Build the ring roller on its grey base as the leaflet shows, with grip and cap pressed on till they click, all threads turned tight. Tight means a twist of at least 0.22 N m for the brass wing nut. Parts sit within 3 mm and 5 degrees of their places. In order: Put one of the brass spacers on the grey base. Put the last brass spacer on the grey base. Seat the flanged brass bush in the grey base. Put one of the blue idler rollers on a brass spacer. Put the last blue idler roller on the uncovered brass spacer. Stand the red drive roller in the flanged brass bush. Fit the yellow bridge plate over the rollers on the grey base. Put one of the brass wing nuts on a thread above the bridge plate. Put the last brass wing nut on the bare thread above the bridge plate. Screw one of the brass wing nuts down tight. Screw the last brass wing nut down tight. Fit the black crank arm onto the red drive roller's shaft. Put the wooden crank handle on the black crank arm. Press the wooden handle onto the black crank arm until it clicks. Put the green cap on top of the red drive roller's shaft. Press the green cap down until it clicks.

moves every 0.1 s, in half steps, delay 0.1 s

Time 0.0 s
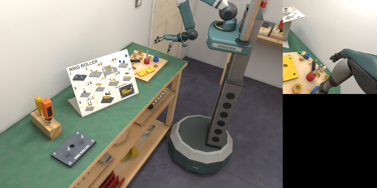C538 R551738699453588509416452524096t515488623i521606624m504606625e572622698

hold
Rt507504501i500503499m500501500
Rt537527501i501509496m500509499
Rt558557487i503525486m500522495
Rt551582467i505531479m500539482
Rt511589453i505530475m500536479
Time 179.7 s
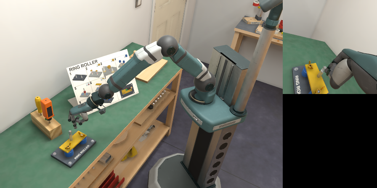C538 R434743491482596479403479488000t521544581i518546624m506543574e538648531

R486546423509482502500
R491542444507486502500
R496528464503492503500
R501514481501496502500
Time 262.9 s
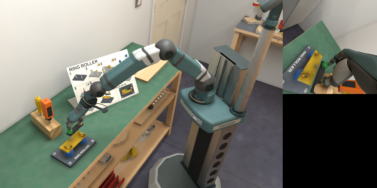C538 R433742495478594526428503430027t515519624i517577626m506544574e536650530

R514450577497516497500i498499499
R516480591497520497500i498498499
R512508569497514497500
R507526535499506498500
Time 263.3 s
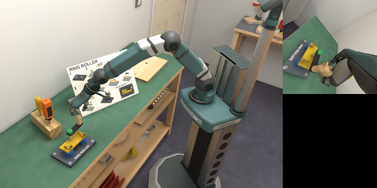C538 R436734511483595526420503440026t515518624i515576625m506544574e542643536

R502524514
hold
R499502504500500500500
R501500502
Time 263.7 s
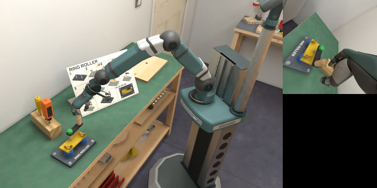C538 R436738514484595527419503441026t515518624i515575625m506544574e541643538

hold
R498500499499502502500
R493500498497502505500
R495508497
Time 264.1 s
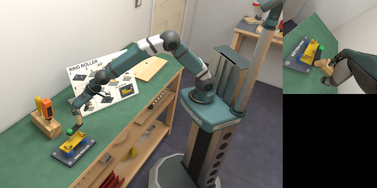C538 R436738514483595526419502441026t515518624i515575625m506544574e541643538

R501518496
R507516496
R509506495
R511500495
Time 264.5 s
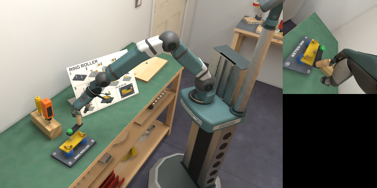C538 R436740513482595525419501441026t515518624i515575625m506544574e540644537

R510498497500500500500
R510498497
R508498498
R505500497i500500501
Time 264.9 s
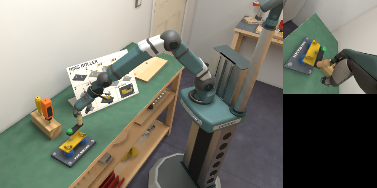C538 R439740513482595525419500441026t515518624i515575625m506544574e542642537

R501500498
hold
R500500500i500499500
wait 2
R496500501
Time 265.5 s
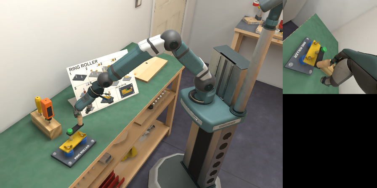C538 R439740512482595525419500441026t515518624i515576626m506544574e542642537

R495496503i500499499
R495486503
R497476503t500495500i500505500
R499470502t500483500i500518500
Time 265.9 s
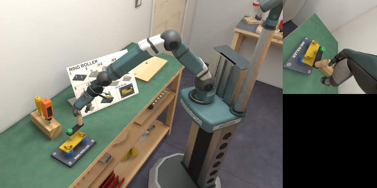C538 R438738513482595525419500441026t515518624i515575625m506544574e542642537

R498464501503496503500t500482500i500519500
R500452500508488506500i500513500
R504442499513482511500
R504444499516478514500
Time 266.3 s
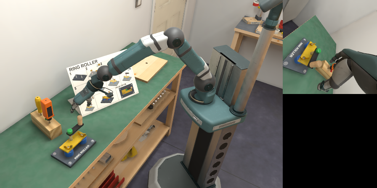C538 R438729513478593528423500437053t515501625i515594625m506544574e545639538

R504454499516478514500t500499500
R502466499511484511500
R500478500508490508500
R500490500
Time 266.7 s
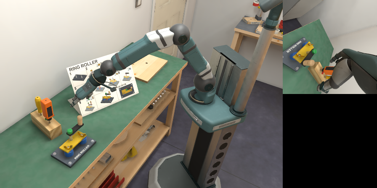C538 R438719513464587533432500427054t515499624i515594626m506544574e551635539

hold
hold
hold
hold
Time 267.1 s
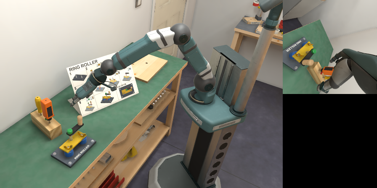C538 R438719513463587534433501426054t515499624i515594626m506544574e552635539

hold
hold
hold
hold
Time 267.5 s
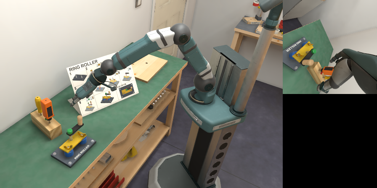C538 R438719513463587534433500426054t515499624i515594626m506544574e552635539

done
